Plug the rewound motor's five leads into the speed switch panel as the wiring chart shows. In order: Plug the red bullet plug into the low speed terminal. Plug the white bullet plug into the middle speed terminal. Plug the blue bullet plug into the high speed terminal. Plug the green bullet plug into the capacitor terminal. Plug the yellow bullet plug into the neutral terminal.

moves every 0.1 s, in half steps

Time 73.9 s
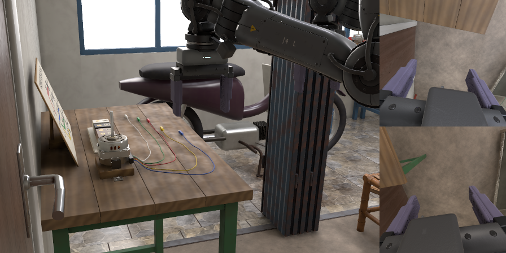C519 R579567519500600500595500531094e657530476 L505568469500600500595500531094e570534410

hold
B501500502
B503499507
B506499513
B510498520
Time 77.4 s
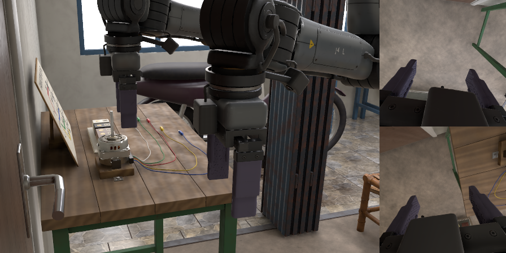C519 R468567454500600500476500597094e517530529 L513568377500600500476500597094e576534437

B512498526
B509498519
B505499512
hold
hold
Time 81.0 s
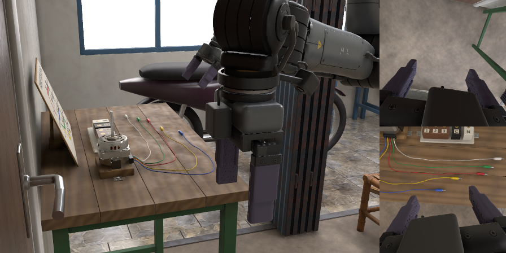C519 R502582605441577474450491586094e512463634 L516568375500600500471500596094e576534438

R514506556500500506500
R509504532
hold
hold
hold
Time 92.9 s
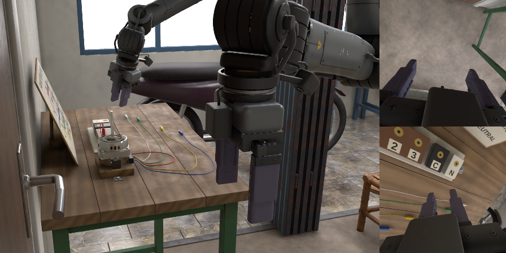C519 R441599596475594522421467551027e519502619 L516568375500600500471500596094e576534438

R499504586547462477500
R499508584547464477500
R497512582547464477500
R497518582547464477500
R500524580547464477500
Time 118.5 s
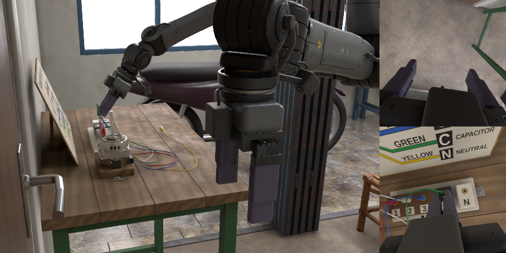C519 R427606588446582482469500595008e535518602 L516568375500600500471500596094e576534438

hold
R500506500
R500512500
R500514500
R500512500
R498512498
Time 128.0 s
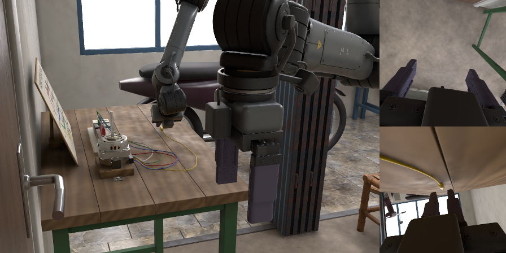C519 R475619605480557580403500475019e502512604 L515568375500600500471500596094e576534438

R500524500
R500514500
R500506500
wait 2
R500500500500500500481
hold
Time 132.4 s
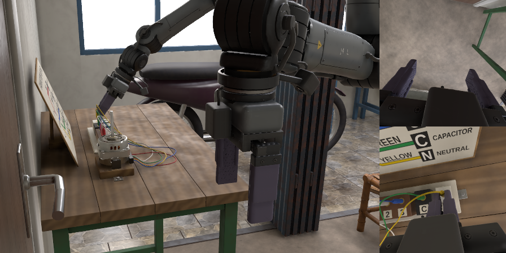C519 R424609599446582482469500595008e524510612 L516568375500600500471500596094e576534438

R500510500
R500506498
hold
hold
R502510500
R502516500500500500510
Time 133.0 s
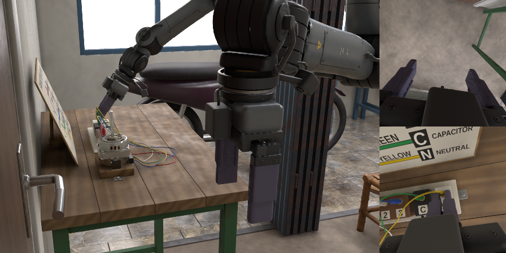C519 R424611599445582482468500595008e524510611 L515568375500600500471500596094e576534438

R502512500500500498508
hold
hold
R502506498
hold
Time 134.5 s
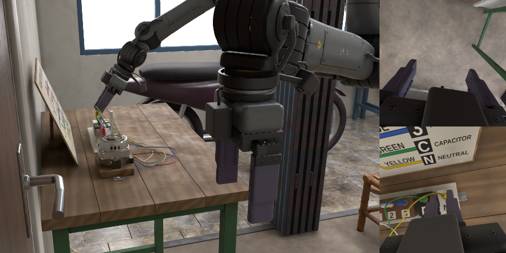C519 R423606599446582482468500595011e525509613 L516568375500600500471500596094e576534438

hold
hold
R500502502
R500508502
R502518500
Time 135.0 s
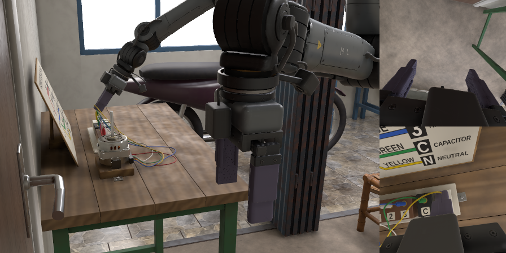C519 R422606599445582482468500595000e524509613 L515568375500600500471500596094e576534438

R506526498
R510532498
R512538500
R514540500
R512528500
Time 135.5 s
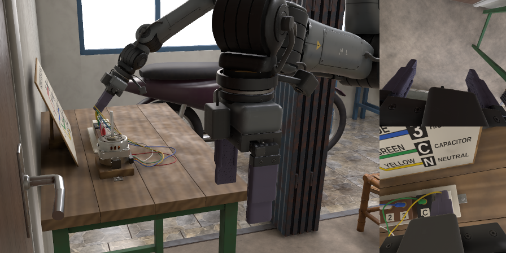C519 R422607599443580481468500595000e525509612 L515568375500600500471500596094e576534438

R508514500
R502506498
hold
R502504500
hold
R500500500500500500500
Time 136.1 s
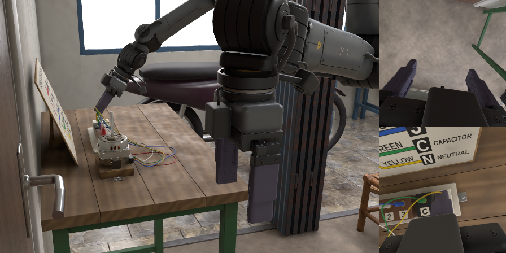C519 R422607599445581482468500595000e524510612 L515568375500600500471500596094e576534438

hold
hold
hold
R500500500
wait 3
R500500500500500500516
hold
hold
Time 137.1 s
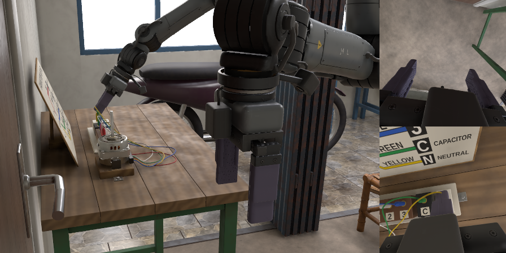C519 R422607599445581482468500595005e524509613 L516568375500600500471500596094e576534438

hold
hold
hold
R500500500500500500504
R506496500500500498500
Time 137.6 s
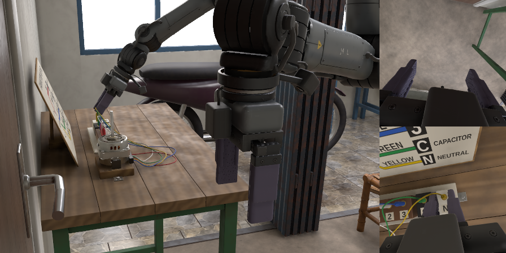C519 R422607599445581482468500595020e524509612 L516568375500600500471500596094e576534438

R514488502
R524476505502500498500
R534462503502500500540
R544452499500500500540
R558446496500500500540
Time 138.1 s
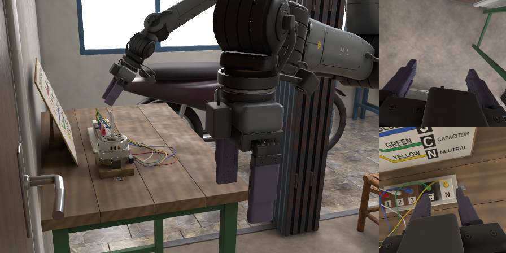C519 R432597599446582483468499595056e533503618 L516568375500600500471500596094e576534438

R564446490500500500540
R567450484498500500534
R563458482
R557468482500500500500
R547474481
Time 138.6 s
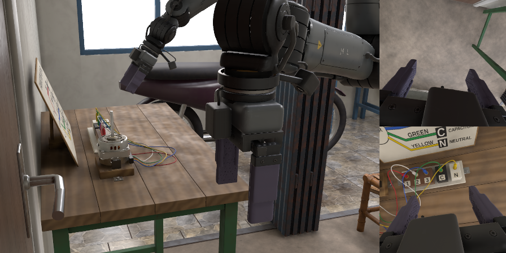C519 R449585595446582482469500595094e550492621 L516568375500600500471500596094e576534438

R539480483e544486491
R526488491e534498487
R512496496
hold
hold
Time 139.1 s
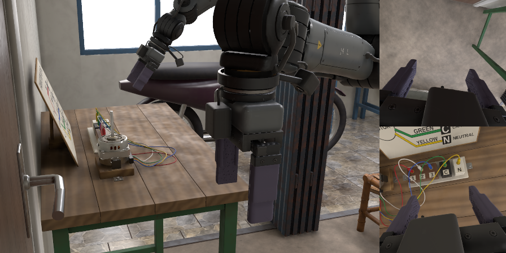C519 R453583593446582482469500595094e557491619 L515568375500600500471500596094e576534438

hold
hold
hold
hold
hold
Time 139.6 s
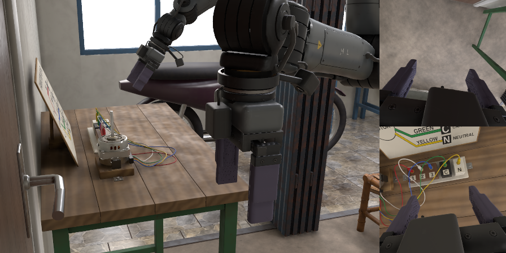C519 R453583593446582482469500595094e557491619 L516568375500600500471500596094e576534438

hold
hold
hold
hold
hold
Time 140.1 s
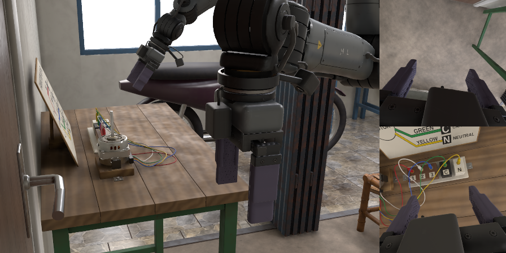C519 R453583593446582482469500595094e557491619 L516568375500600500471500596094e576534438

done
